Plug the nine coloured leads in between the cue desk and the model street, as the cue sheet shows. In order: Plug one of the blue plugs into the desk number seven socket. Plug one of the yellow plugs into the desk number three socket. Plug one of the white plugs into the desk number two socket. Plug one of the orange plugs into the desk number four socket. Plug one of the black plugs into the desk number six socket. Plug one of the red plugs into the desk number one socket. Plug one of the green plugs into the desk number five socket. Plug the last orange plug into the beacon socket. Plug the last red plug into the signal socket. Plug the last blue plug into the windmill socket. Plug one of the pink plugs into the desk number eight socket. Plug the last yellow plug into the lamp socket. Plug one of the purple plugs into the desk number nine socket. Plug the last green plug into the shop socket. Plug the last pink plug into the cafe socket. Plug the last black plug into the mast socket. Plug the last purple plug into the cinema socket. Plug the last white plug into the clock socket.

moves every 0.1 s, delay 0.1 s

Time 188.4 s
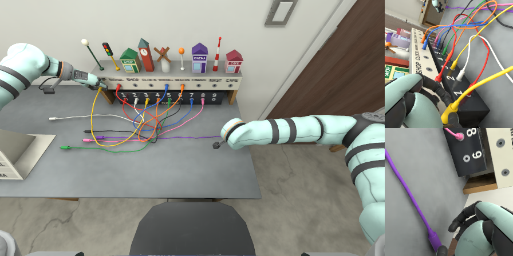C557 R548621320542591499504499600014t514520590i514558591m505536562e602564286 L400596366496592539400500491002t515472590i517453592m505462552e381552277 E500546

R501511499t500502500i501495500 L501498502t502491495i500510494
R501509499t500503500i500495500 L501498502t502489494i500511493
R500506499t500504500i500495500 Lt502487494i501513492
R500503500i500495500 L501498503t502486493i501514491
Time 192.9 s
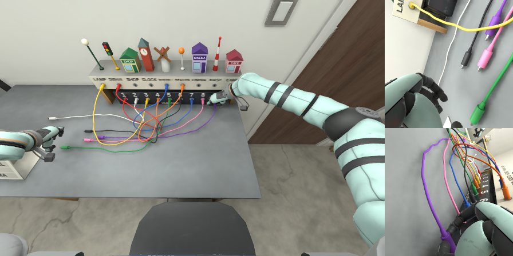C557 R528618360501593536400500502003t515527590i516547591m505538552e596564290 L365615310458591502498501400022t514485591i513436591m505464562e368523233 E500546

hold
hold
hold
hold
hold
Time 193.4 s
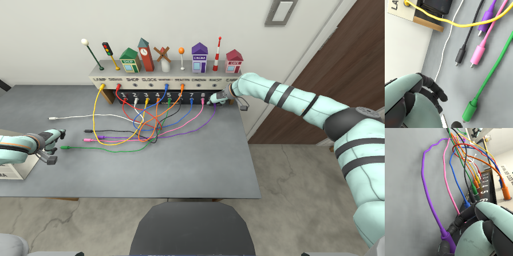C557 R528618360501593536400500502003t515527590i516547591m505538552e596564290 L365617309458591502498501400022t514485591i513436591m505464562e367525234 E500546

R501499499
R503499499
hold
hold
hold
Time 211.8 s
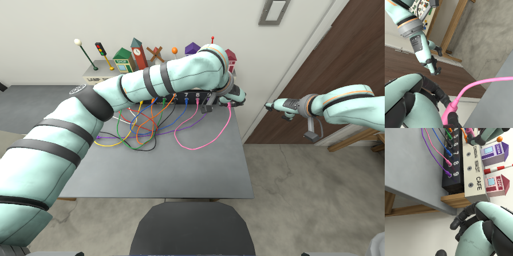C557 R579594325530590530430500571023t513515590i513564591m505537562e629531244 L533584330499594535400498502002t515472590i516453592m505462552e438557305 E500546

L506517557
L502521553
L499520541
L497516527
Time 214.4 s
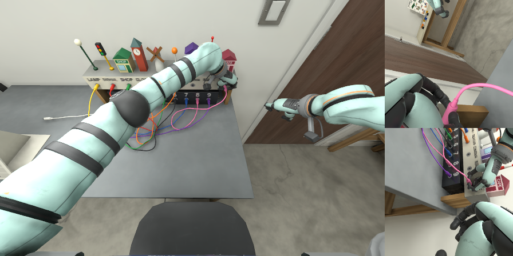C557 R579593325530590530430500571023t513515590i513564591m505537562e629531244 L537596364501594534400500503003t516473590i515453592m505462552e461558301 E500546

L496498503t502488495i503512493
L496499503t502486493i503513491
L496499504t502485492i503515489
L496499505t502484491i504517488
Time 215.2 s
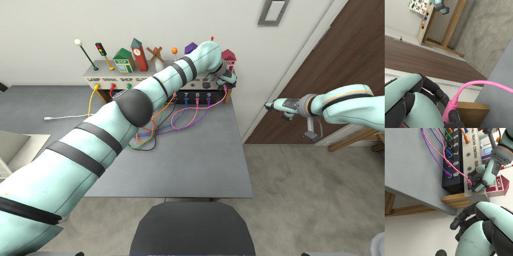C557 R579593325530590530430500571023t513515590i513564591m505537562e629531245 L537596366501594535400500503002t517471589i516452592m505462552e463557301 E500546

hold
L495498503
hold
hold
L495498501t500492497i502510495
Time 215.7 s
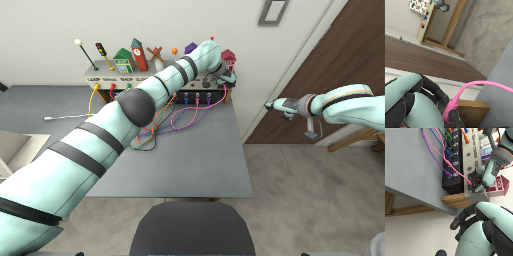C557 R579593325530590530430500571023t513515590i513564591m505537562e629531245 L537597367501594535400500503002t518471589i516452592m505462552e465557301 E500546

L495498499t499500500i500501500
L495498498t500501500i500499500
L496497497t500502500
L497495497t500503500i499499499
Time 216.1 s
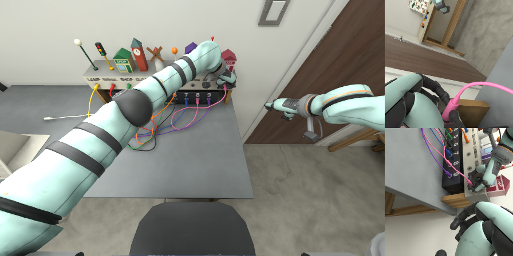C557 R579594325530590530430500571023t513515590i513564591m505537562e629531244 L536596366501594535400500502004t518472589i516449593m505462552e463557301 E500546

L497492495t500503500i499499499
L497484493t498508501i498491498m500501504
L495479491t497511502i497485498m500502506
L481481490500499499500i498489499m500500506
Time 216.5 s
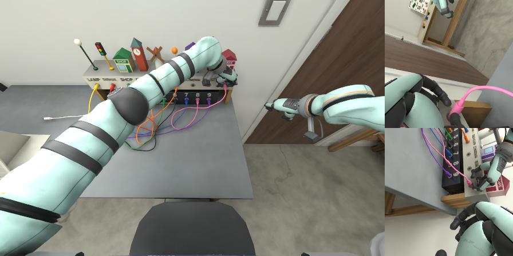C557 R579593325530590530430500571023t513515590i513564591m505537562e629531243 L536592364501594535400500502012t517478590i515444592m505462554e461557301 E500546

L463486489500497499500t498505500m500500505
L449489487500489500500m500500505
L441492485500481500500t499501500
L438495484500479500500
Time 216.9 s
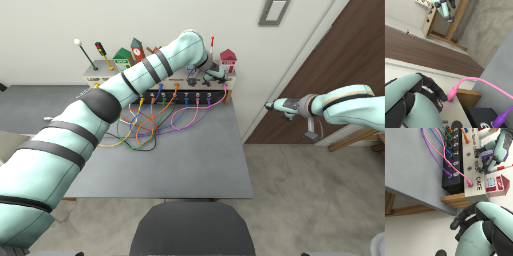C557 R579594325530590530429500571023t513515590i513564591m505537562e629531243 L519586360497593536401500490023t514485590i513436591m505463561e441559304 E500546

L438496485500479500500
L439497485500479500500i500501500
L438499485499480501500
L438500486499480501500
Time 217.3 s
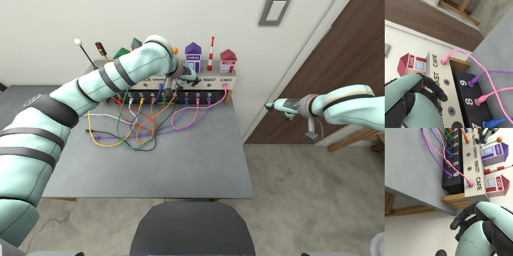C557 R579593325530590530429500571023t513515590i513564591m505537562e629531243 L492585354486593535409501459023t514485591i513436591m505463562e415560300 E500546

L438501486500480501500
L438501486500480501500
L438502486500481501500
L438504486500481501500
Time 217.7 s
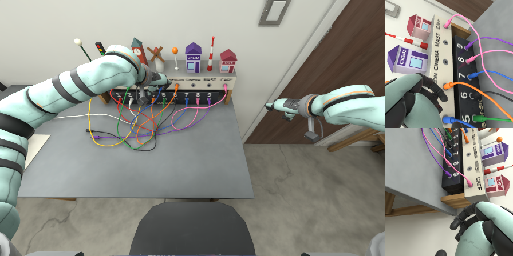C557 R579593325530590530429500571023t513515590i513564591m505537562e629531243 L464586348476592529425501434023t514485591i513437591m505463562e395557290 E500546

L438505485499480501500
L439505485499480501500
L439506486500480501500
L439509486500480502500
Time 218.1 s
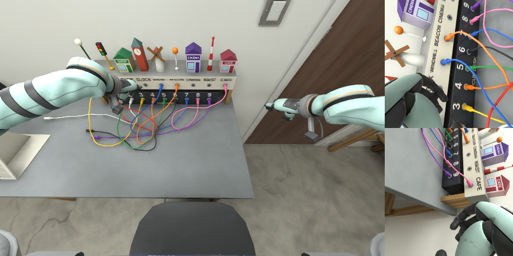C557 R579593325530590530429500571023t513515590i513564591m505537562e630531244 L437589343468592521447501415023t514485591i513437591m505463562e379553275 E500546

L439510486500480502500
L439511486500480501500
L440514486500479501500
L441517486500479502500
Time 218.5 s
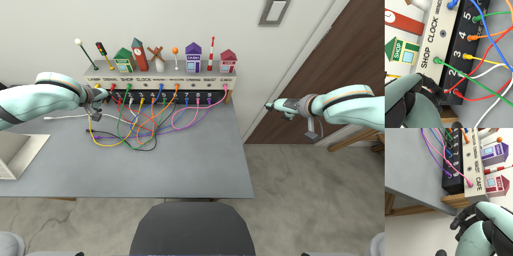C557 R579593325530590530429500571023t513515590i513564591m505537562e630531244 L413593338462592512471501404023t514485591i513437591m505463562e370546259 E500546

L443520486499479502500
L446524487499482501500
L452528489500486501500
L466524491500492501500
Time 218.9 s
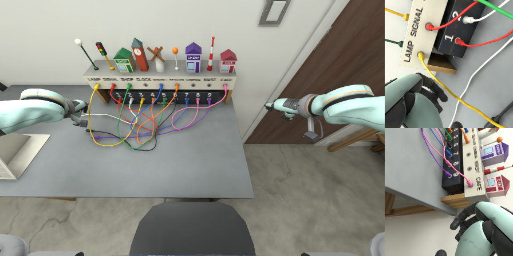C557 R579593325530590530430500571023t513515590i513564591m505537562e630531244 L385605331459591498504500400023t514485591i513437591m505463562e366541249 E500546

L480517494
L491509497
hold
hold
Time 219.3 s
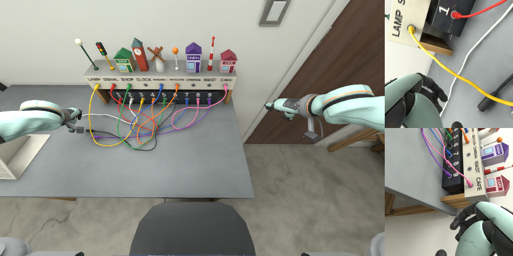C557 R579593325530590530430500571023t513515590i513564591m505537562e630531244 L377612330458591496508500400023t514485591i513437591m505463562e366542247 E500546

hold
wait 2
L502499500
hold
hold
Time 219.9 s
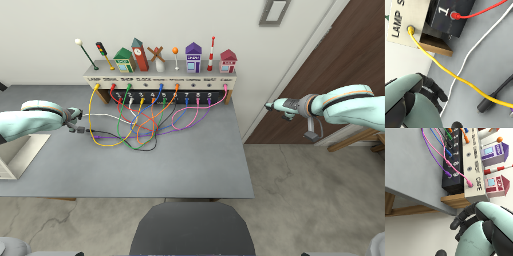C557 R579593325530590530430500571023t513515590i513564591m505537562e630531244 L378612330458591496508500400023t514485591i513437591m505463562e366543247 E500546

hold
L505506498500508500500t500495500i500505501
L510514497501516500500
L511517497501518500500
L509517497500515500500t500497500i501506500
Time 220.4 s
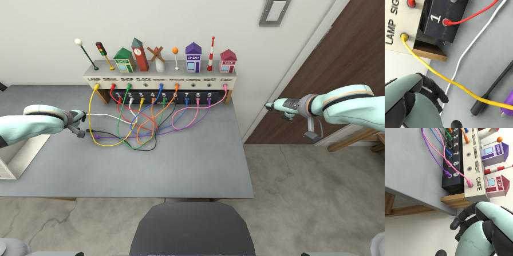C557 R579593325530590530430500571023t513515590i513564591m505537562e630531244 L380615330458591502496500400018t514482591i514440592m505463562e365543246 E500546

L506517498500510500500i501506500
L503515499500506500500t501498500i501506500
L501512499t501497500i501506500
L501509499t501497500i501506500
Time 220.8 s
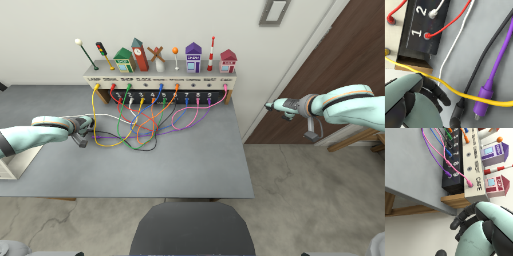C557 R579593325530590530430500571023t513515590i513564591m505537562e630531244 L383623329458591509479500402012t514479591i515446592m505463562e365547246 E500546

L500505499501500500500t500496500i500506500
L500502499t500496500i500506500
L500502498t500496500
Lt500497498i501504498
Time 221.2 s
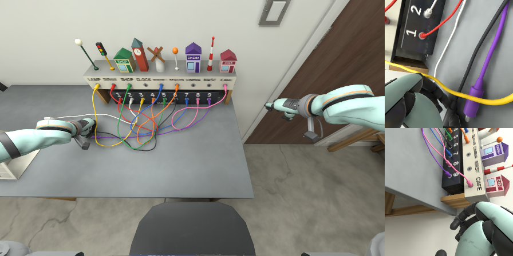C557 R579594325530590530430500571023t513515590i513564591m505537562e629531244 L383625330458590510479501402005t514475591i515452592m505463562e365549246 E500546

Lt501491495i502510494m500500498
Lt502485492i503515490m500500497
Lt502484492i503515491
Lm500500497
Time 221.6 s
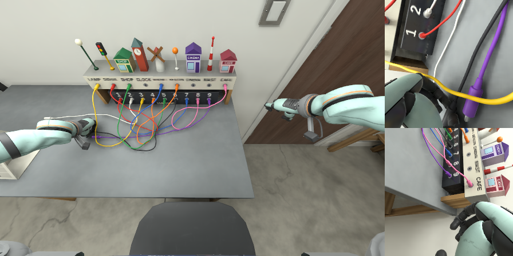C557 R579594325530590530430500571023t513515590i513564591m505537562e630531244 L383626330459590510479501402003t514474590i516453591m506463561e365549246 E500546

L500501498
Lm500500497
L500500497t502484492i503516490
L500492493
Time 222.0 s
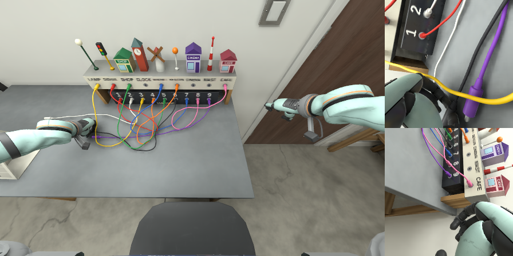C557 R579594325530590530430500571023t513515590i513564591m505537562e629531244 L383626330459590510479501402003t515473590i516453591m506463557e365549246 E500546

L500482487m500500498
L500468476t502485493i503514491m500500498
L503458465t502487494i503513492m500500498
L508455461t502486493i503514491m500500498
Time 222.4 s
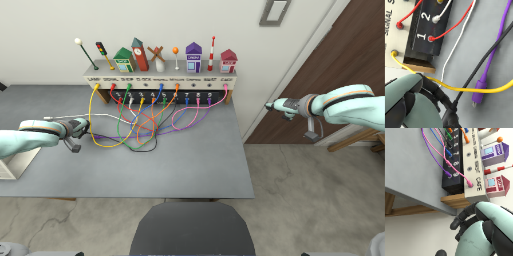C557 R579593325530590530430500571023t513515590i513564591m505537562e630531244 L383616322459590510479501402002t514473590i516454592m506463555e365539241 E500546

L512456464t502484492i503515490m500499498
L519460479i503516489e515462484
L527464497499501499500
L536469514499506499500i503516489
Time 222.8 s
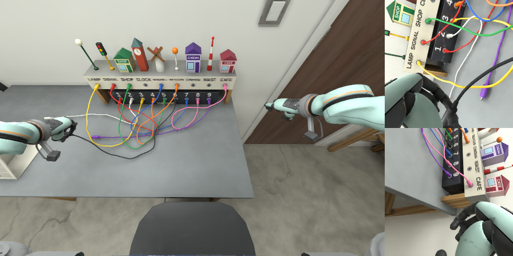C557 R579593325530590530430500571023t513515590i513564591m505537562e629531244 L390598311458590510478501402002t514473590i516454592m506462553e371515233 E500546

L542473525499512499500
L547478528500515499500t503485493i503514491
L550482525500517499500t503484492i503515490
L553486520500517499500i503516489
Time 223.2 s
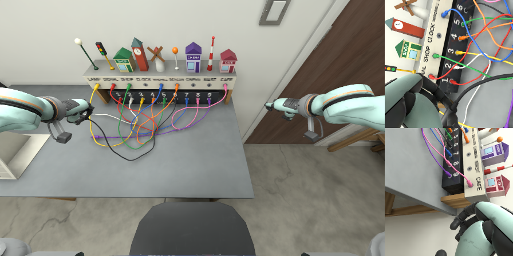C557 R579593325530590530430500571023t513515590i513564591m505537562e630531244 L410587321462591516461500408003t513473590i515454592m506462553e368525239 E500546

L556488515500517499500t503488494i503512492
L558491510500517499500t502489495i502511493
L559493505500517499500t503491496i502509494
L559494500500516499500t502492497i502508495
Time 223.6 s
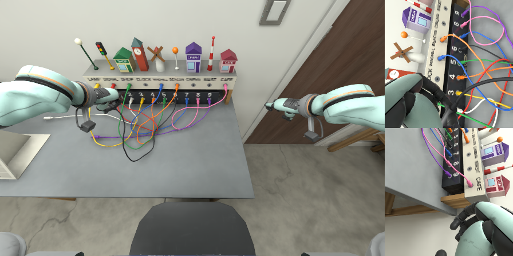C557 R579593325530590530430500571023t513515590i513564591m505537562e630531244 L435583327468592524438500421003t514473590i516454592m506462553e370546259 E500546

L559495497500516499500
L559495494500516499500t502490496i502510494
L559496491500516499500t502489495i500511493
L558497489500515499500t503487494i501513492
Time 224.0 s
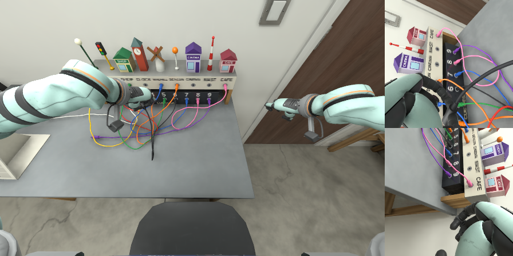C557 R579593325530590530430500571023t513515590i513564591m505537562e630531244 L462581326475592531421500439003t514474590i516454592m506462553e382555278 E500546

L558497488499515499500t503485493i503514491
L558498489499516499500t503484492i504515490
L557498491499517499500t503483491i504516489
L557499496499517498500
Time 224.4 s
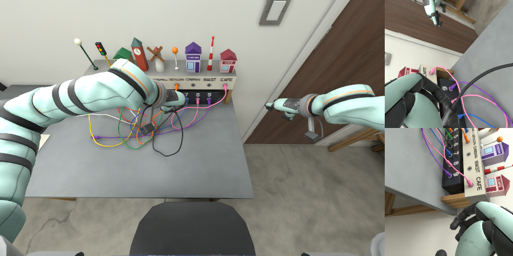C557 R579593325530590530430500571023t513515590i513564591m505537562e629531244 L488581321483592535409499459003t514473590i516454592m506462553e400557294 E500546

L555500505499517498500
L548502520500518499500e541516511
L538505534500518498500
L525509546500517498500
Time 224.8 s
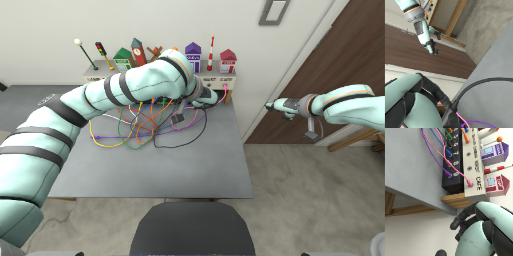C557 R579594325530590530430500571023t513515590i513564591m505537562e629531244 L512582326493593536401498486003t515473590i516454592m506462553e420561302 E500546

L514513554500514498500
L507518556500508498500
L502522553
L498521540
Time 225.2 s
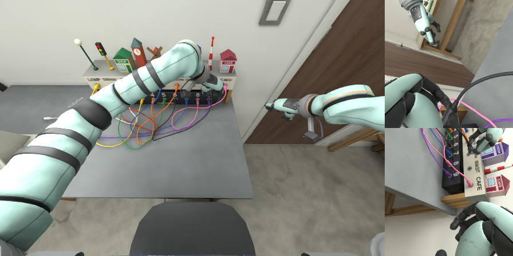C557 R579594325530590530430500571023t513515590i513564591m505537562e629531243 L520590349501594535400499503002t515473590i516454592m506462553e433565303 E500546

L497517525
L496510515
L495503508
L497500504t502485493i503514490
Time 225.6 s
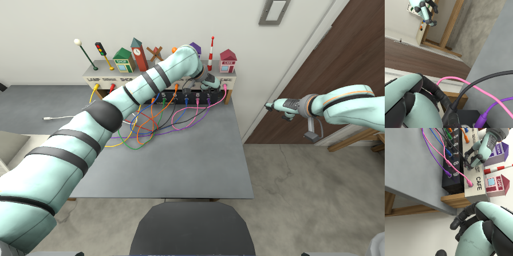C557 R579593325530590530430500571023t513515590i513564591m505537562e629531243 L520596359501594535400500503002t515473590i516454592m506462553e440567302 E500546

L498499503501499500500t501490496i502510494
Lt501492497i502508495
hold
hold
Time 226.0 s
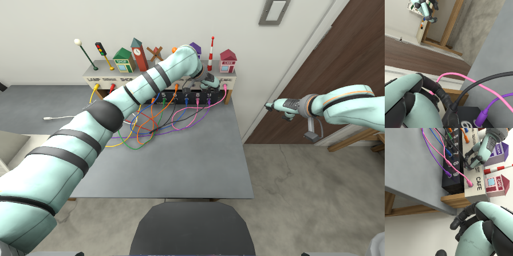C557 R579594325530590530430500571023t513515590i513564591m505537562e629531243 L519596360501593536400500502003t514473590i518454592m506462553e440567302 E500546

hold
hold
L497498499
hold
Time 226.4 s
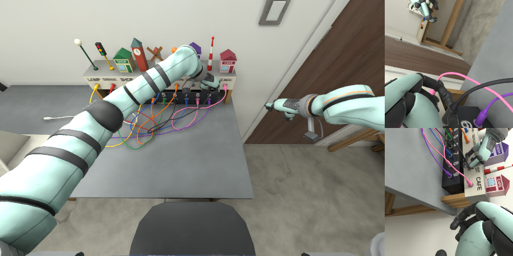C557 R579594325530590530430500571023t513515590i513564591m505537562e629531243 L519596360501593536400500502003t514473590i519454592m506462553e440567302 E500546

hold
hold
L500497500502495500500t504491497i499509494
L500496501504491499500i499510494
L500496502503494499500t504491496
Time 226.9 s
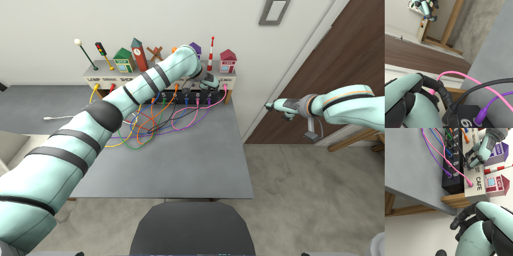C557 R579594325530590530430500571023t513515590i513564591m505537562e629531243 L519596360499593537400500499003t514473590i518454592m506462553e439567302 E500546

L499497503501498500500i502509495
L499498504t501490496
L499499505
L499499503
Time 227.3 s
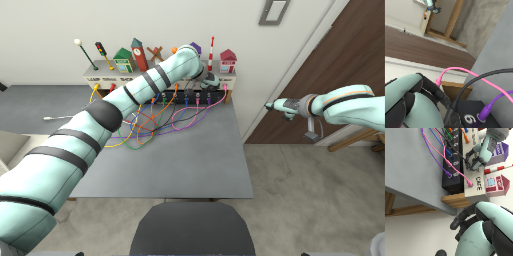C557 R579594325530590530430500571023t513515590i513564591m505537562e629531243 L519596362498592539400500493003t516474591i516454592m506462553e440567302 E500546

L499498501
L498498501t500488495i502510494
L498499502t501487493i503512492
L497500503t501485493i503514491
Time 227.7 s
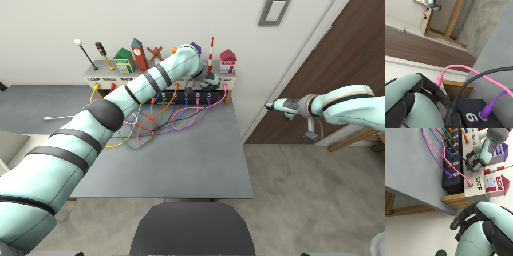C557 R579593325530590530430500571023t513515590i513564591m505537562e629531244 L519596364498592539400500494003t517474591i516454592m506462553e441567303 E500546

L497500503t500484492i503515490
L496500504t500482490i504516488
L496500506i504517488
L496499507
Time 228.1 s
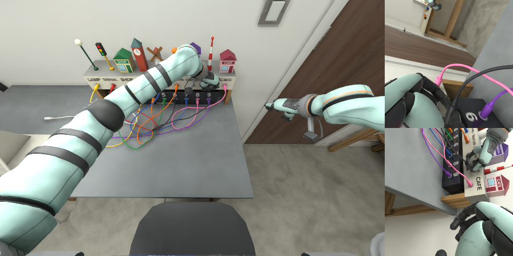C557 R579594325530590530430500571023t513515590i513564591m505537562e629531244 L519596365498592539400500494003t518473590i516454592m506462553e441567303 E500546

L496499507
L495500508
L496500508
Lt495484492i504518487
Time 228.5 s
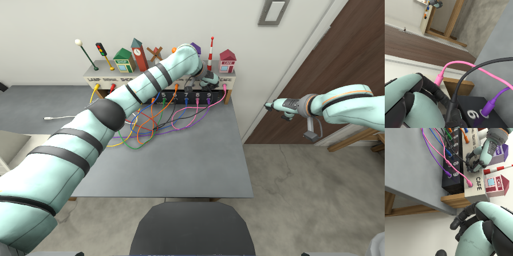C557 R579594325530590530430500571023t513515590i513564591m505537562e629531245 L519596366498592539400500494001t521472589i516454592m506462553e442566303 E500546

hold
hold
hold
hold
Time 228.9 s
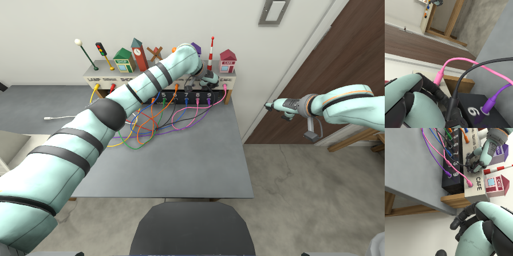C557 R579593325530590530430500571023t513515590i513564591m505537562e629531244 L519596367498592539400500493001t521471589i515454593m506462553e442566303 E500546

hold
Lt493485492i504519485
hold
L498499500t493485493i504518486
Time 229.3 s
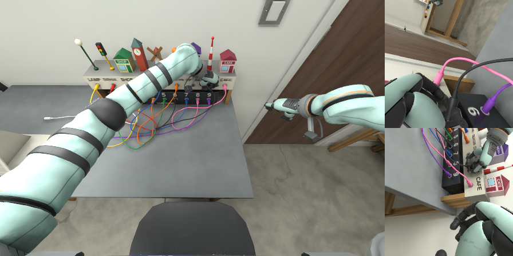C557 R579594325530590530430500571023t513515590i513564591m505537562e629531244 L519596367498592539400500493001t521472589i515454593m506462553e442566303 E500546

L498499498
L498499496500500500500
L498498495
L498498494t496485492
